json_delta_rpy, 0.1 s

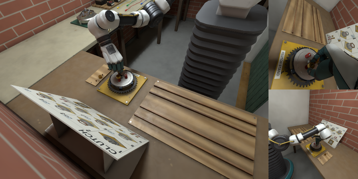R 519 -387 88, -1 0 -100, 42 91 -1, 6, tips 15 31 124, 16 61 125, 7 44 72, -10 40 63, -21 39 57. Base. Camera 917 -17 558, -53 -38 -76, -52 85 -6

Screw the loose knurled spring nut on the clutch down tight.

{"arm": {"position": {"x": -0.9, "y": 0.5, "z": 0.8}, "rotation": {"roll": 0.2, "pitch": -0.3, "yaw": -10.5}, "grip": 0.00, "thumb": {"thumb_x": 0.0, "thumb_y": 4.8, "thumb_z": -1.2}, "index": {"index_x": 0.3, "index_y": -3.6, "index_z": -1.4}, "middle": {"middle_x": 0.0, "middle_y": 0.2, "middle_z": -2.2}, "ring": {"ring_x": 0.0, "ring_y": 0.0, "ring_z": -2.3}, "little": {"little_x": 0.5, "little_y": 1.1, "little_z": -2.2}}}
